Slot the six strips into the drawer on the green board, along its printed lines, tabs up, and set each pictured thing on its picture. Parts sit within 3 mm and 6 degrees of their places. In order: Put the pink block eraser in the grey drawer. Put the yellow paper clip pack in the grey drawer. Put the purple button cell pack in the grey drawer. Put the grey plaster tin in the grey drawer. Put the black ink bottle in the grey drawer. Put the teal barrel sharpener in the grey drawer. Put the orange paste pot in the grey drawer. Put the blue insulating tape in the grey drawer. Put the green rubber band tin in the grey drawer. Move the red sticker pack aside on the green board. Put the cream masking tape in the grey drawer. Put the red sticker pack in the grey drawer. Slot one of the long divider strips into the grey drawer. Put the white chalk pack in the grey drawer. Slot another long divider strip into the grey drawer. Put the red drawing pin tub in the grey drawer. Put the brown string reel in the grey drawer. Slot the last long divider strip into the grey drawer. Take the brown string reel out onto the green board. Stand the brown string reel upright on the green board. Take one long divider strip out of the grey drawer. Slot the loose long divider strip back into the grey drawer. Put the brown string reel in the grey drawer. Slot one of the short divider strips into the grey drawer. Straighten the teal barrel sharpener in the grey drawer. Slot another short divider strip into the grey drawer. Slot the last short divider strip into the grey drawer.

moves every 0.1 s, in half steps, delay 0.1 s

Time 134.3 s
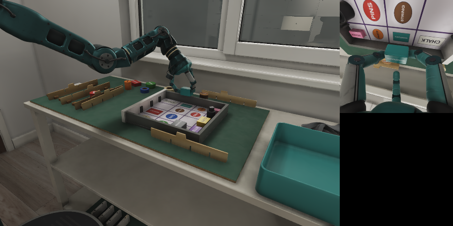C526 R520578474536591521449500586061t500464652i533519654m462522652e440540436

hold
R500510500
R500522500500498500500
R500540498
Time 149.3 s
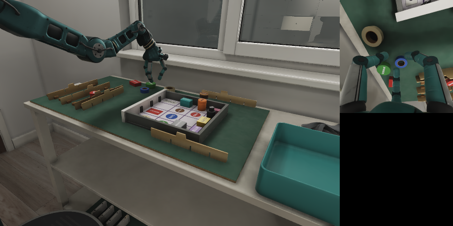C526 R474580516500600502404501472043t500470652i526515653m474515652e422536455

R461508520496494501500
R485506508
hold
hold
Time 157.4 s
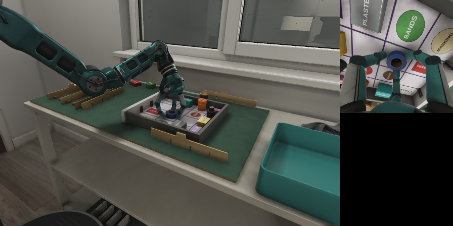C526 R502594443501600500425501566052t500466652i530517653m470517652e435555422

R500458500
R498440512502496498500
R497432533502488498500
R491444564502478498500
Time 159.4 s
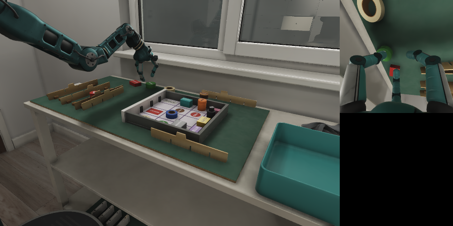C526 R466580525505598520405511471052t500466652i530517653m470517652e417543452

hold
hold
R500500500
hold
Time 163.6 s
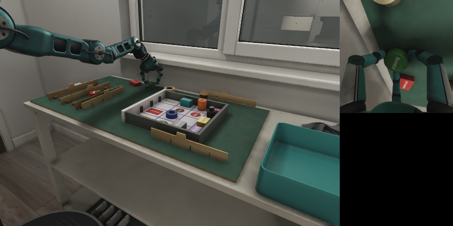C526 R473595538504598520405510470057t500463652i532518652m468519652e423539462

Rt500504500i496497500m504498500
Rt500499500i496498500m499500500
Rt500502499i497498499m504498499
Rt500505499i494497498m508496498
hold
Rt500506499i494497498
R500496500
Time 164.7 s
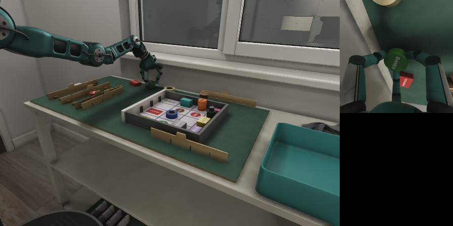C526 R471590536505598520405511470053t500464652i529517652m469518652e422543461

R476460463
R473452452
R476446445498506502500
R501452437499528504500
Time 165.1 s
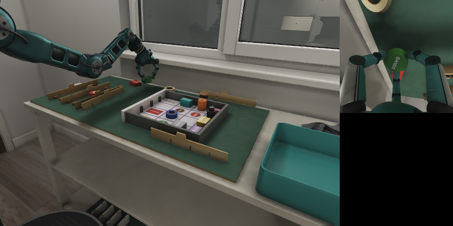C526 R467582527505598521405511471053t500464652i529517652m469518652e419554457

R530464429497554507500
R543478425497568509500
R545488422499572508500
R541496423499570506500
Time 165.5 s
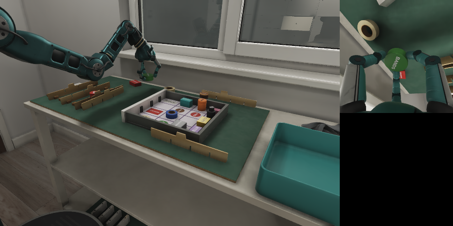C526 R474576512508598518401506512053t500464652i529517652m469518652e422554455

R536500428499566504500
R526500446498550502500
R515500465498532502500
R508498483498516502500m506495498
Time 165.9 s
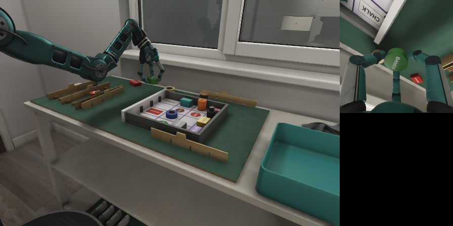C526 R479577501511598514411503546053t500464652i529517652m469518652e426553453

R503498493498506500500m506495498
Ri495497499m506495498
Rm506495498
Rm506495498
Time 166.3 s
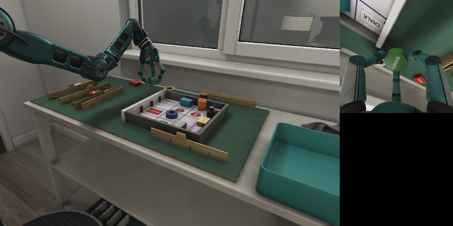C526 R480576500511598513413504549053t500464652i529517652m470518652e426553453

R500502500m506495498
Rm506495498e498496498
Rm506495498
Rm506495498e497488494
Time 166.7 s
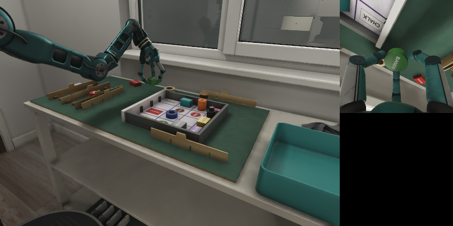C526 R480576500512598513413504549053t500464652i529517652m470518652e426552453

R500502500m506495498e495486493
Rm506495498e495482493
Rm506495498e495482491
Rm506495498e495478491
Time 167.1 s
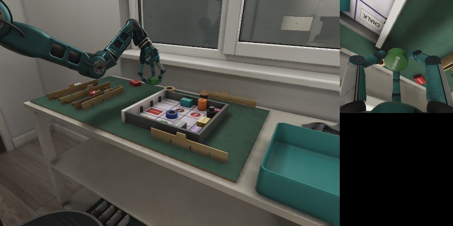C526 R480577500511598513413504549053t500464652i529517652m470518652e425549451

Rm506495498e493476491
Rm506495498e493476491
Rm506495498e493474491
Rm506495498e495472491
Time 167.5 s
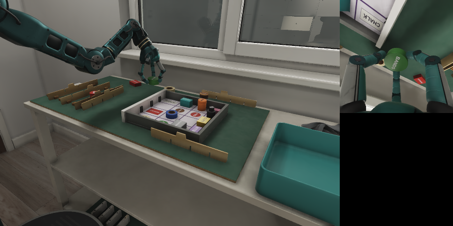C526 R480577500511598513413504549053t500464652i529517652m470518652e423544450

Rm506494498e495472491
Rm506494498e495470491
Rm506494498e495470491
Rm506494498e495468493
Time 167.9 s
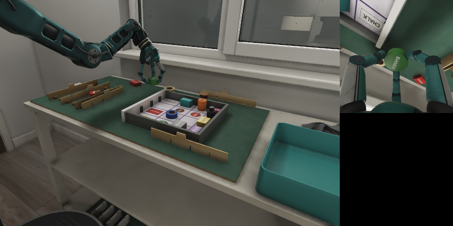C526 R480577500511598513413504549053t500464652i529517652m470518652e422537448

Rm506494498e495472495
R498498500m506494498e497478496
Rm506494498e497484496
Rm505494498
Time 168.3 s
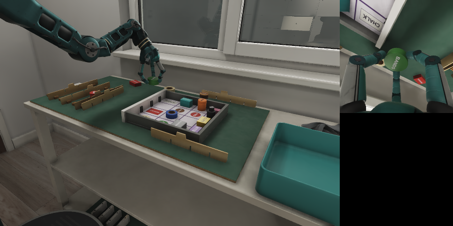C526 R479577500511598513413504549053t500464652i529517652m470518652e422533447

Rm505494498e500490498
Rm505494498
Rm505494498
Rm505494498
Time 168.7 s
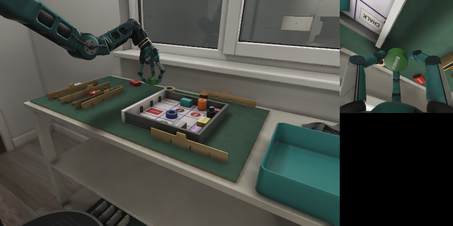C526 R479577500511598513413504549053t500464652i529517652m470518652e421531447

Rm505494498
Rm505494498
R502498500m505494498
R505498491500502500500m505494498
R511498476500506500500i496497498m505494498
R522498446500516498500i496497498m505494498
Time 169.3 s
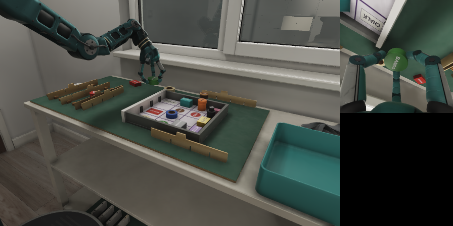C526 R480576499512598513413504549053t500464652i529517652m470518652e422532446

R534496418498524498500t500506498i496497498m505494498
R537498399498530498500i496497499m505494498
R536498391498532498500i496496499m505494498
R530500388498532498500i495496499m505494498
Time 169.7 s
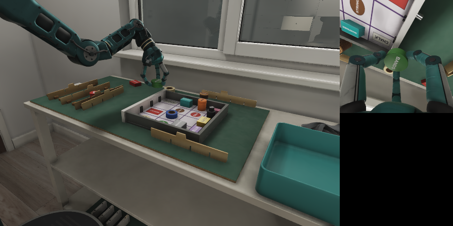C526 R487576482515598510423505564053t500465652i530517652m470518652e424538437

R526500387498532498500i495496499m505494499
R520502388496534499500i495496499m505494499
R515502386496534499500i496497499m506494499
R509502385496534499500i496497499m506494498
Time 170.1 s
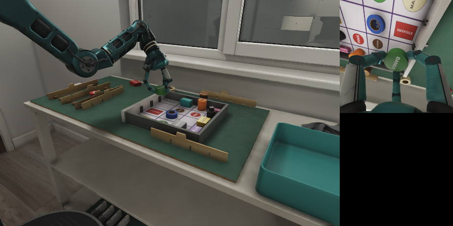C526 R492576459518598505440507580053t500465652i529517652m469518652e425544427

R503504384495534497500i496497499m506494498
R496506389495534497500i495497499m506494498
R491512398496532499500m506494498
R493514426498524500500m506494498
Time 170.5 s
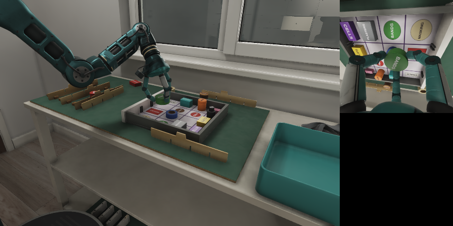C526 R492577436520598498461510592053t500465652i529517653m470518652e424550417

R495514456498514500500m506494498
R497510482498506500500m506494498
Rm506494498
Rm506494498
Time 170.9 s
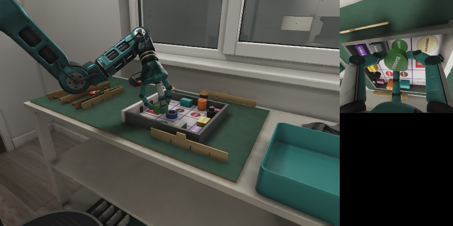C526 R491580427520598496470510595053t500465652i529517653m470518652e423551414

Rm506494498
Rm506494498
R500508500m506494498
R500520500m506494498
R500538498502500500500m506494498
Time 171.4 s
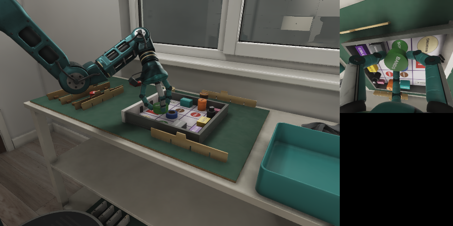C526 R491581427520598495470511595053t500465652i529517653m470518652e422551414

R502548498t500505499m506494498
R500550498m506494498
R500540500m506494498
R500526500m506494498
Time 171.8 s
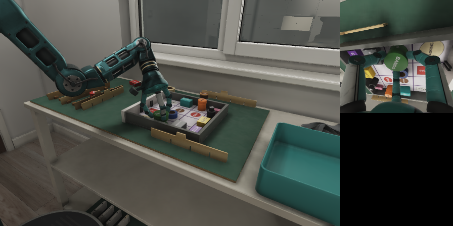C526 R492590427520598496470510595053t500465652i529517653m470518652e420553413

R500516500m506494498
R500508500m506494498
Rm506494498
Rm506494498
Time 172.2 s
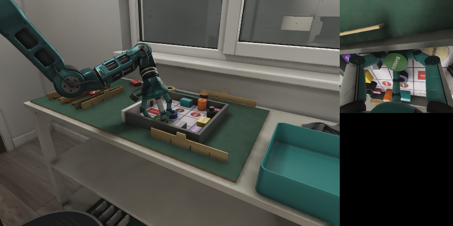C526 R492593427520598496470510595053t500464652i529517653m470518652e420553412

Ri496497499m506494498
Rt500505499i497497499m505495498
Rt500502500i499499500m502498500
Rt500499500i501500500m499500500
Rt500499500i501501500m499501500
Rt500498500i502501500m499501500
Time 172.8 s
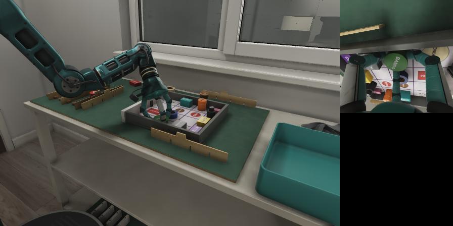C526 R492593427520598496470510595057t500462652i531518653m468519653e420553412

Rt500498500i502501500m498501500
Rt500496500i503502500m497502500
Rt500498500i504502500
hold
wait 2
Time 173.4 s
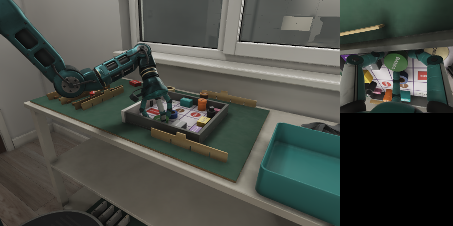C526 R492593427520598496470510595064t500460652i535520653m465520653e420553412

R500494500
R500488500
R500470500
R500452502t500499500
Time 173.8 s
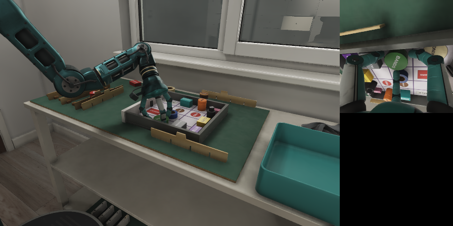C526 R492590427520598496469510595064t500460652i535520653m465520653e420553413

R503434518500492500500
R504430540498480498500
R505448572495464495500
R505476598493452491500
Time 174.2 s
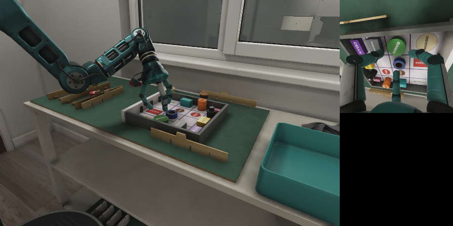C526 R492577437523597498453513588065t500459652i535520653m465520653e422550417

R499492613490446489500
R493496618492444489500
R487498617492444489500
R483500616492446489500
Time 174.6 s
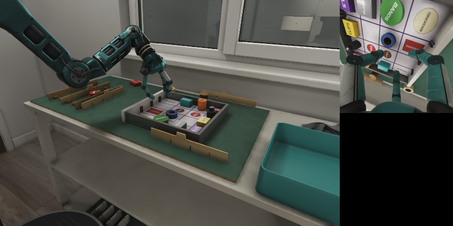C526 R491577458529596501428521566065t500459652i535520653m465520653e418549425

R476500613494448489500
R470498612494448489500
R464498611494448489500
R460498609494448487500
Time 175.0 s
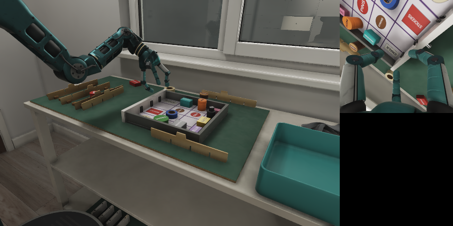C526 R486576482535593508411530534065t500459652i535520653m465520653e413548432

R455500606494450487500
R451500604494452487500
R445500603494454489500
R440500600494454489500
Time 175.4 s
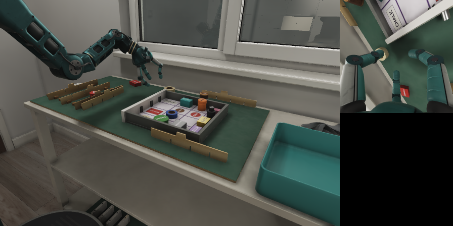C526 R474576506539590517409540497065t500459652i535520653m465520653e408546437

R438500596494454487500
R433502593496454486500
R429502592496456486500
R426502588496456486500
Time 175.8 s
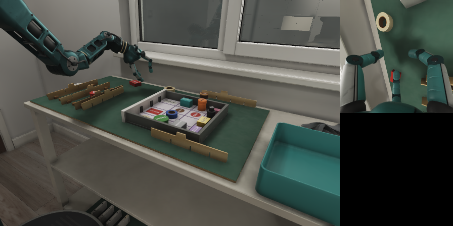C526 R462576523541588525417547470065t500459652i535520653m465520653e402544442

R425504582496458486500
R426510574496462488500
R446512555497472492500
R466512531499482494500
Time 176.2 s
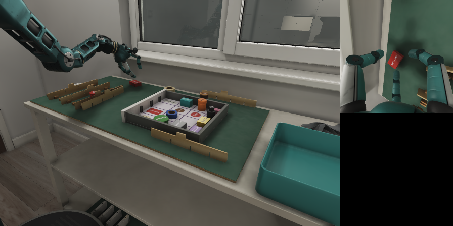C526 R447578539541585533433552448065t500459652i535520653m465520653e397542446

R486508512
hold
hold
hold
hold
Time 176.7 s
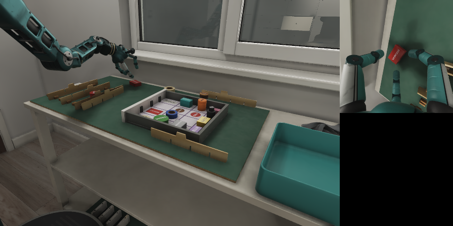C526 R446579540541585534434553447065t500459652i535520653m465520653e397542446

R502498500e502506500
Re502516502
Re500526502
Re501530504
Re501532506
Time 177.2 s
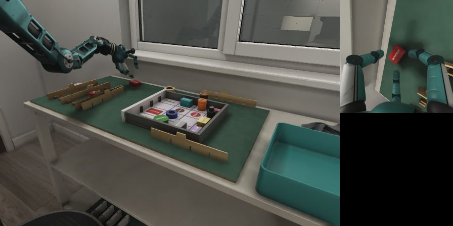C526 R446579540541585534434553447065t500459652i535520653m465520653e397547447

Re501534506
Re501534506
R500500500e501530506
Re501524506
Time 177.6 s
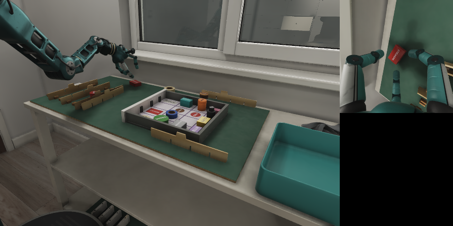C526 R446579540541585534434553447065t500459652i535520653m465520653e397553448

hold
Re501508504
hold
hold
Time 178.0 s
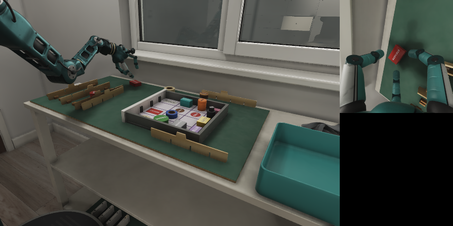C526 R446579540541585534434553447065t500459652i535520653m465520653e397556448

hold
R500502500
Ri501500500
R500502502t500494500i506503500m495503500
R501504504t500491500i509505500m491505500
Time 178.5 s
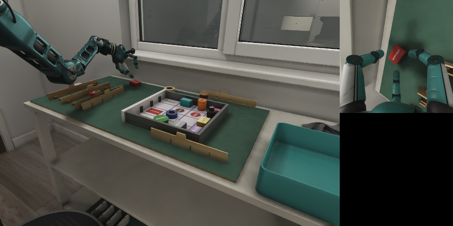C526 R446579540541585534434553447065t500459652i535520653m465520653e397556449

R503508506t500492500
R505512509
R506514513
R506514515
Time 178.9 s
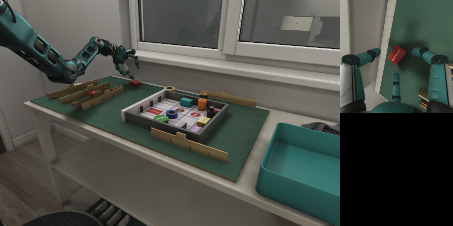C526 R447581542541585534434553447084t500450652i543525653m456525653e398554450

R506516515
R508516513498500500500
R508516515
R511516517
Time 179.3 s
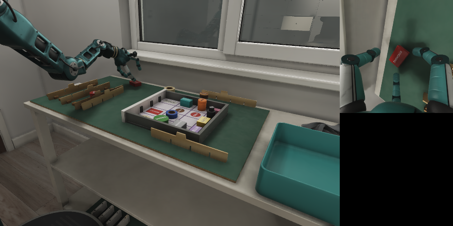C526 R448584545541585533434553446084t500450652i544525653m456525653e398551452

R511524521
R516528528
R516532526
R513530520
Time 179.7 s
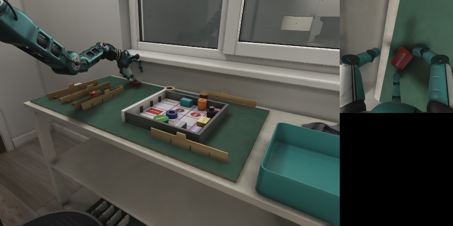C526 R451589549541585533434552446084t500450652i544525653m456525653e401545458

R508526513
R503516508
hold
hold
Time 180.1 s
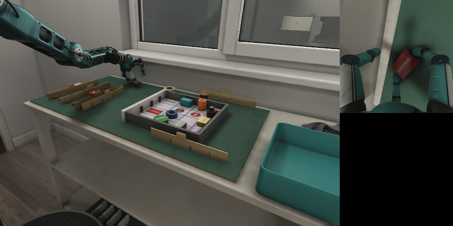C526 R452594552541585533434553446084t500450652i544525653m456525653e402540460

hold
hold
Ri493496500m507496500
hold
hold
